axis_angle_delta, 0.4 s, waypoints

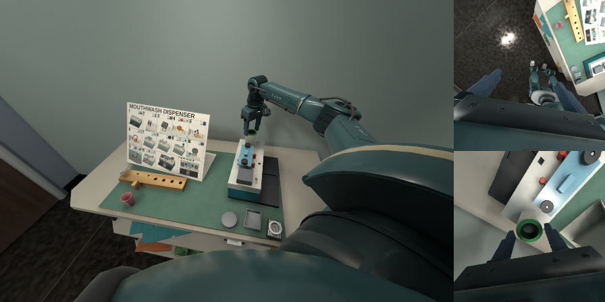R 521 -487 212, 0 0 -100, -3 100 0, 60. L 392 278 620, 0 0 -100, 0 -100 0, 110. Base. Head -35 42. Camera 98 -48 618, 61 -43 -67, -57 -82 0

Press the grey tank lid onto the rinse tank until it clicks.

right position: -0.4 0.6 1.5; rotation: 0.01 0.00 1.00 1.0
base: 0.0 0.0 0.0
head: 0.1 0.0
